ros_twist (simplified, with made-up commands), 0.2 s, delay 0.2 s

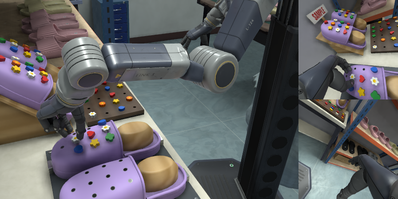R 139 -287 12, 0 0 -100, 100 0 0, 96, tips 15 -12 123, 21 106 124, 4 106 125, -13 107 122, -28 104 102. L 573 358 101, -13 -7 -99, -80 60 6, 24, tips 15 -27 124, 24 -66 125, 6 -67 126, -10 -40 64, -21 -39 58. Base. Camera 456 934 523, -8 -86 -51, -100 9 1

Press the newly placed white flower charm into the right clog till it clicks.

right_twist: {linear: {x: 0.000, y: 0.000, z: 0.000}, angular: {x: 0.00, y: 0.00, z: 0.00}}
right_gripper: {position: 0.096}
right_thumb: {thumb_x: 0.000, thumb_y: 0.000, thumb_z: 0.000}
right_index: {index_x: 0.000, index_y: 0.000, index_z: 0.000}
right_middle: {middle_x: 0.000, middle_y: 0.000, middle_z: 0.000}
right_ring: {ring_x: 0.000, ring_y: 0.000, ring_z: 0.000}
right_little: {little_x: 0.000, little_y: 0.000, little_z: 0.000}
left_twist: {linear: {x: 0.004, y: -0.015, z: -0.059}, angular: {x: -0.03, y: -0.01, z: 0.02}}
left_gripper: {position: 0.031}
left_thumb: {thumb_x: 0.000, thumb_y: 0.000, thumb_z: 0.000}
left_index: {index_x: 0.000, index_y: 0.000, index_z: 0.000}
left_middle: {middle_x: 0.000, middle_y: 0.000, middle_z: 0.000}
left_ring: {ring_x: 0.000, ring_y: -0.005, ring_z: 0.002}
left_little: {little_x: -0.001, little_y: 0.001, little_z: 0.005}
cmd_vel: {linear: {x: 0.000, y: 0.000}, angular: {z: 0.00}}
